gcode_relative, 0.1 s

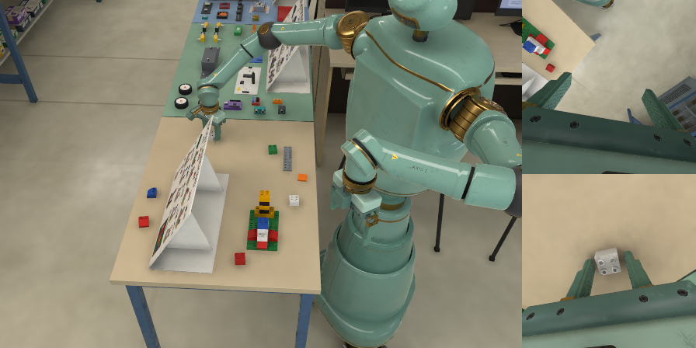R 407 -559 19, -1 -1 -100, 41 -91 0, 47. L 411 268 375, 0 0 -100, 0 100 0, 110. Base. Camera 922 790 1213, -34 -63 -70, -88 47 0

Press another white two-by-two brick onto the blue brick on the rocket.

T1 G91 G1 X0.6 Y-0.2 Z0.7 A0.0 B0.0 C0.0 S19.5
